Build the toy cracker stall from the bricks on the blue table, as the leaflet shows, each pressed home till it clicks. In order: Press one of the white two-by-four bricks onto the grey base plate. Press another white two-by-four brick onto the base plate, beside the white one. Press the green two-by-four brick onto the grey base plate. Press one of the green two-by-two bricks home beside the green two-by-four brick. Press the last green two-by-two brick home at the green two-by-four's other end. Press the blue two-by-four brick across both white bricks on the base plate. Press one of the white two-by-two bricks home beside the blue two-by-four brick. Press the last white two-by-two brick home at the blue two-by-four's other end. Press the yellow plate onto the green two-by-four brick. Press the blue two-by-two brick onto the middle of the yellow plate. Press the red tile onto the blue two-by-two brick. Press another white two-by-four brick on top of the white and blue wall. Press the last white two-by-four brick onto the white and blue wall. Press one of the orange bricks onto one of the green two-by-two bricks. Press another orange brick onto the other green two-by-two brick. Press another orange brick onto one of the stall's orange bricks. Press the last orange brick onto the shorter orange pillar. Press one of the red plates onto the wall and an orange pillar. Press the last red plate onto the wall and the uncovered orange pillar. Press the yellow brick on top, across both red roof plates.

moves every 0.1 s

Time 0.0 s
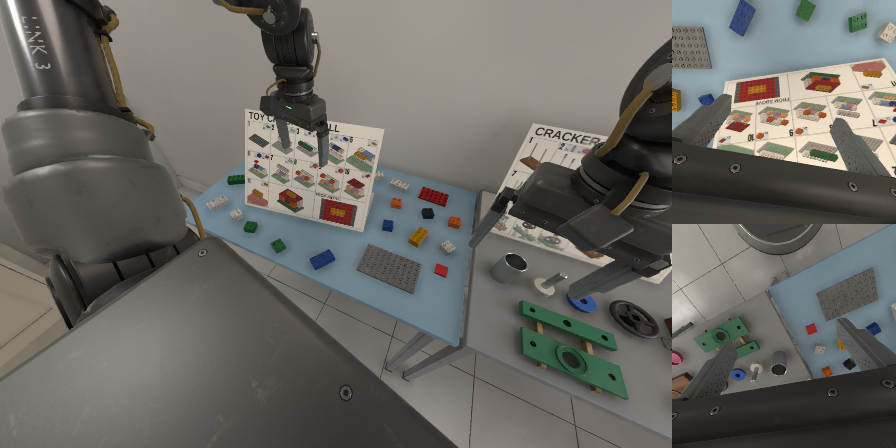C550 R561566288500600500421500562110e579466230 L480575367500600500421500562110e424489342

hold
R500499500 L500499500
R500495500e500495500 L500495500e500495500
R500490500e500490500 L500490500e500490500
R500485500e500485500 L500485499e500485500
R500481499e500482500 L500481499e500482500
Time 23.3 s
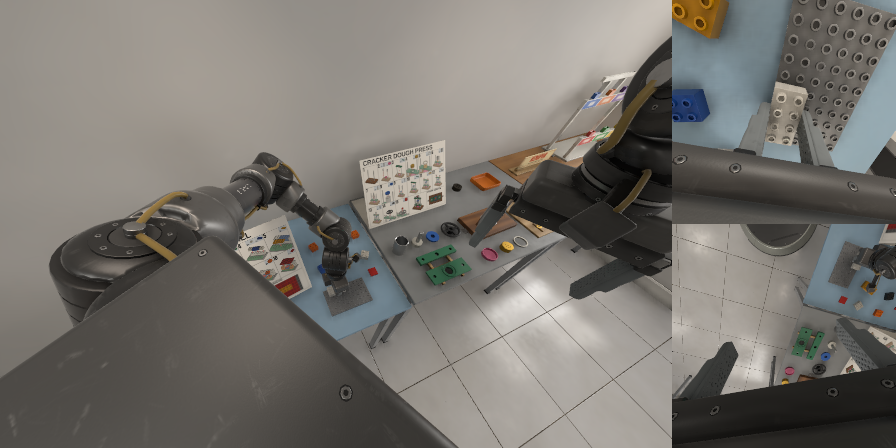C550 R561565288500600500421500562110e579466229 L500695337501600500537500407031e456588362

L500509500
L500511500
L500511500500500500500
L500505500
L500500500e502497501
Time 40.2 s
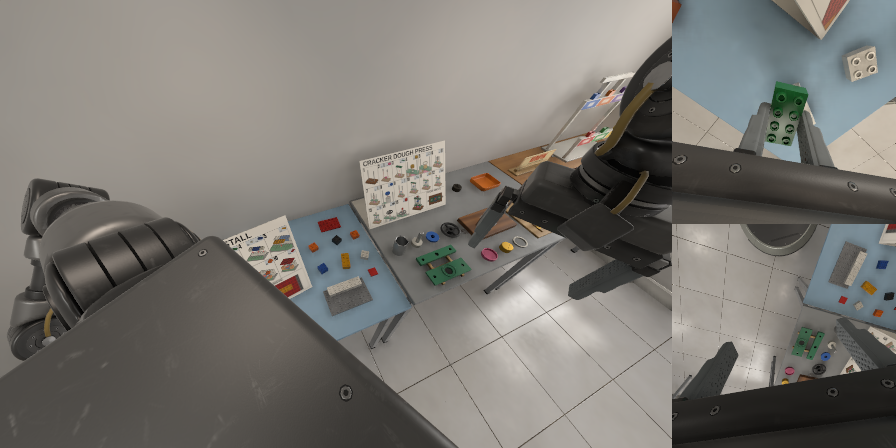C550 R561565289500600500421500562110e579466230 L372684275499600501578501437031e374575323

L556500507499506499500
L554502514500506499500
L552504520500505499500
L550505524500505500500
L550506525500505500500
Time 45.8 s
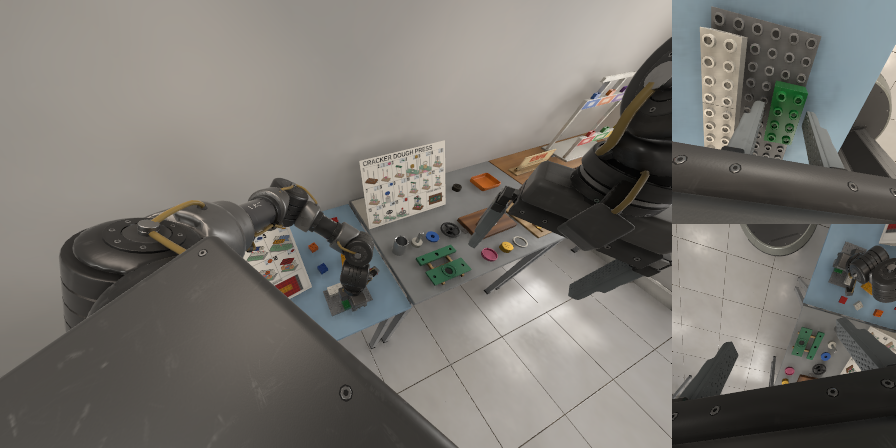C550 R561565288500600500421500562110e579466230 L513696325500600501537500407044e466601354

L494485497500501500500
L483482490500503500500
L471482482500505500507
L460488476500507500500
L455495473500508500500e475502501
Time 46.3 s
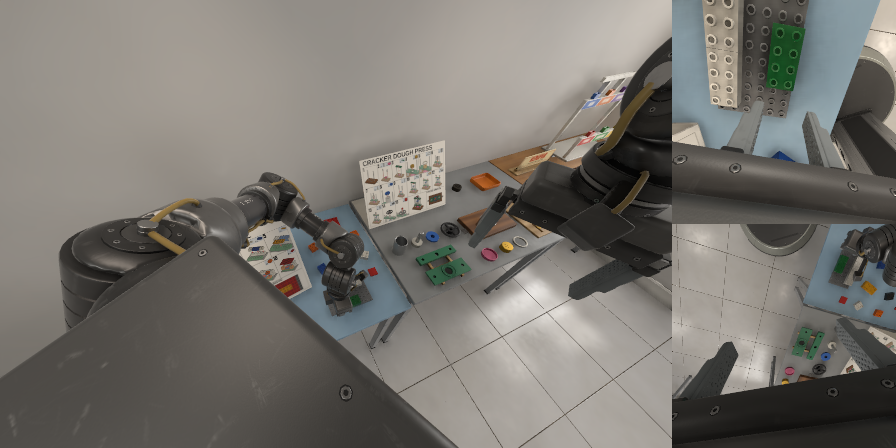C550 R561565288500600500421500562110e579466230 L499688317501600501529501404050e459598357

L452500471500509500500
L452501471499509500500
L453502471499509501500
L453502472500509501500
L453501472500509500500
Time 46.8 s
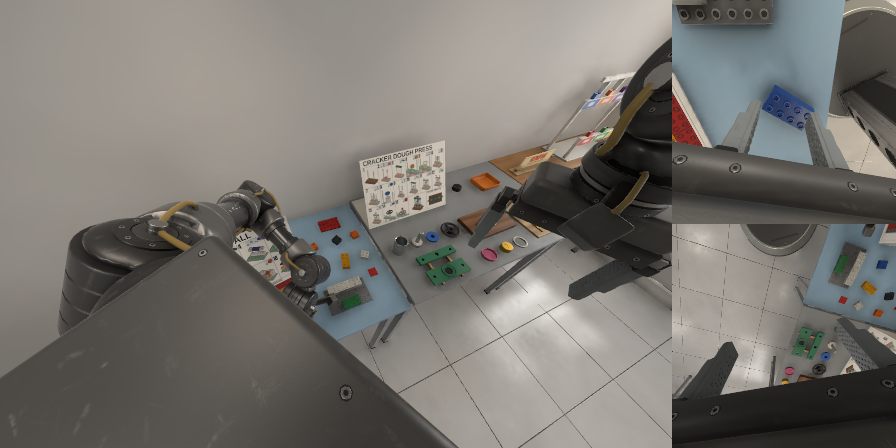C550 R561565288500600500421500562110e579466230 L474689302500600500513500401051e443603353

L452501471500508500500
L453501472500508500500
L454501472499509500500
L462501477500507500500
L471500482500505500500
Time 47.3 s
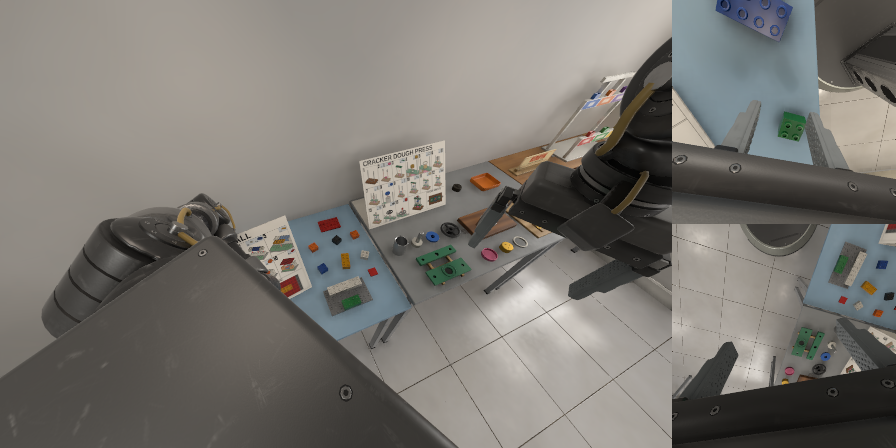C550 R561565288500600500421500562110e580466230 L452689288500600500499500400051e415605343

L477500485500504500500
L482500489500504499500
L487499494500503499500
L495499500
hold
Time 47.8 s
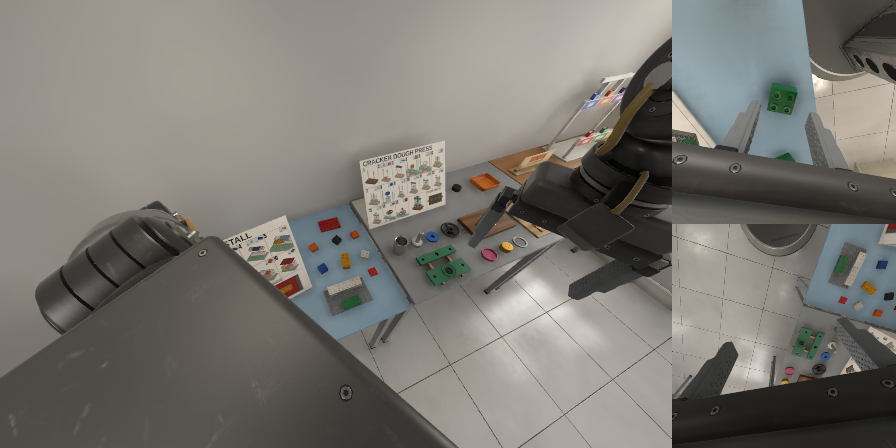C550 R561565289500600500421500562110e580466230 L444689284500600500494500400051e394600332

hold
hold
hold
L500507500
L501514500
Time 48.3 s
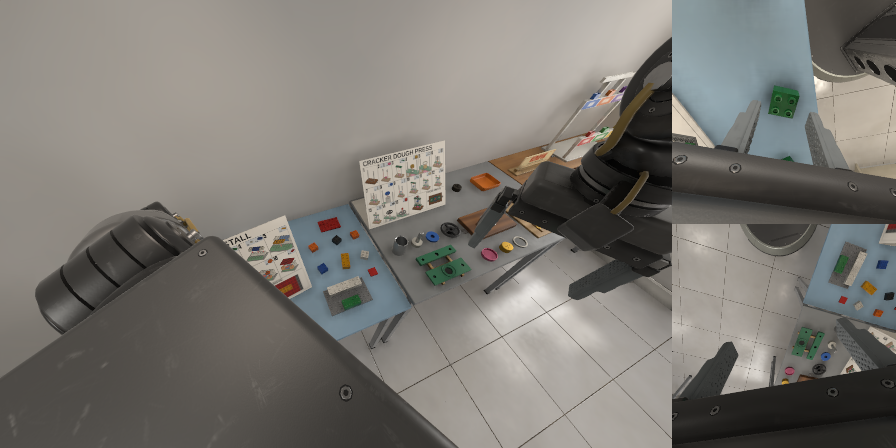C550 R561565289500600500421500562110e579466230 L444691284500600500494500400051e394600331

L502519500
L501519501500501500466
L500514500
L500508500
hold
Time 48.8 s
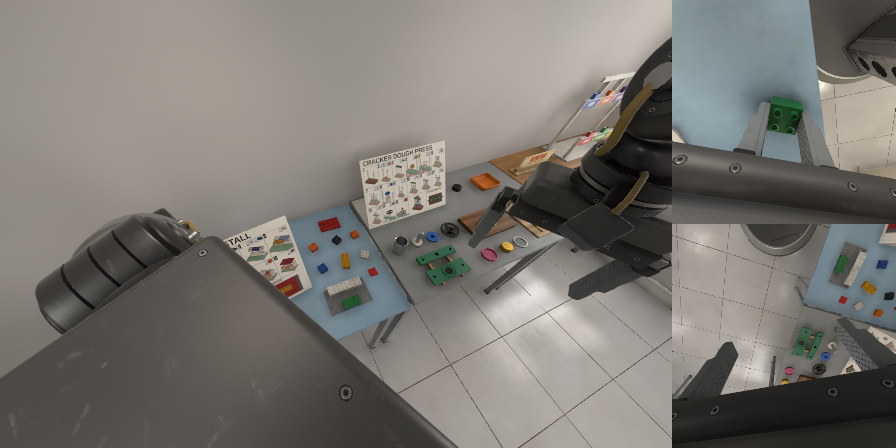C550 R561565288500600500421500562110e579466230 L444698284500600500493500400031e395604329

hold
hold
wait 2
L500492500e500497503
L501484500500499500500e500493507
L506480503500498500500e509493515
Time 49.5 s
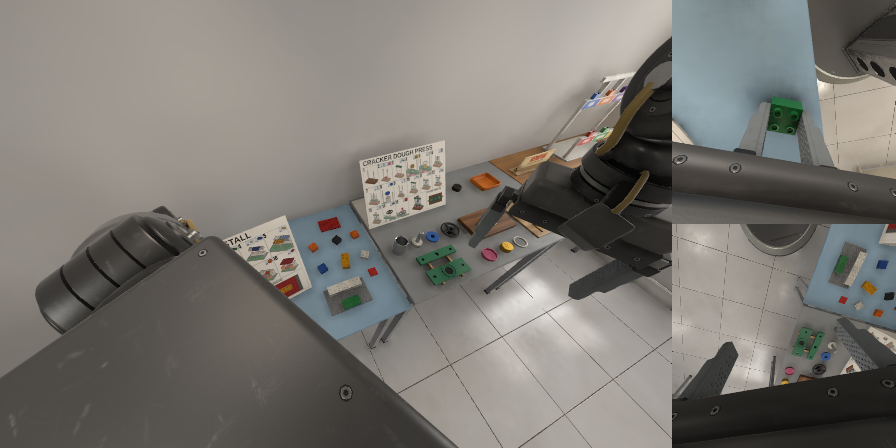C550 R561565288500600500421500562110e579466230 L445696284500600500493500400031e395602331

L513480507500496500500e525497524
L516481508500495500500e541503531
L518488511500495501500e559508535
L522496517500494501500e570509533
L525502521500494502500
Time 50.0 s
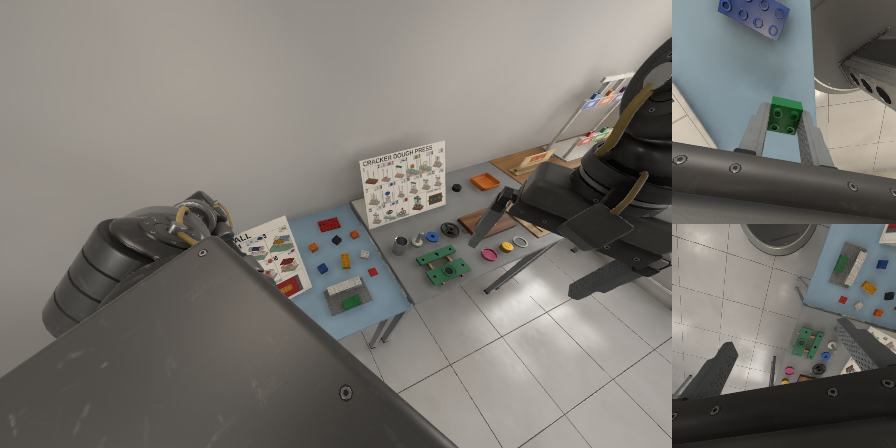C550 R561565288500600500421500562110e579466230 L454687289502600500503500400031e417603345

L530503523501493502500
L539503527501492501500
L546503531500490501500
L548502531500490501500
L549501530500490500500
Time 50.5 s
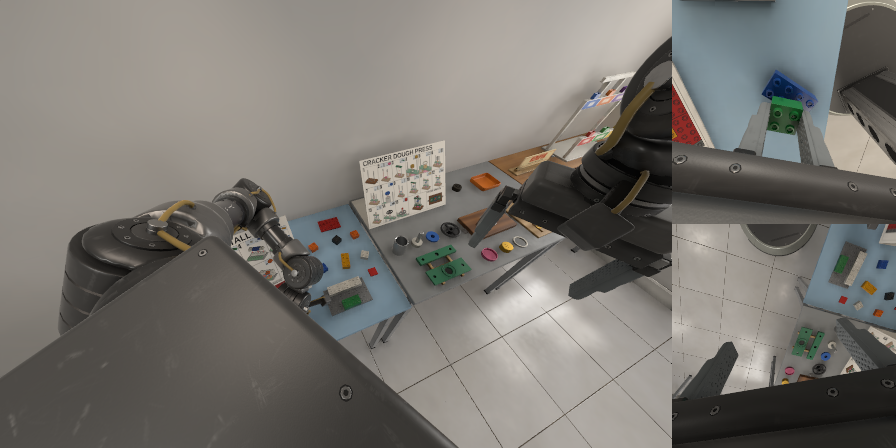C550 R561565289500600500421500562110e579466230 L475688304500600500518500402031e443601355

L549501530500490500500e532488509
L547501529500490500500e530489507
L541501526500491500500e525492504
L533501521500492499500e518495502
L524501515501495499500
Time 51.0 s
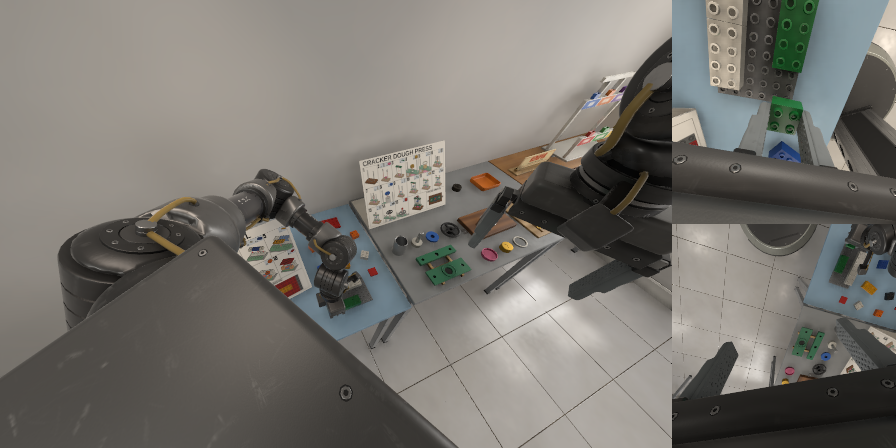C550 R561566288500600500421500562110e579466230 L496689317500600500533500406031e457597358

L515500510501497499500
hold
hold
hold
hold
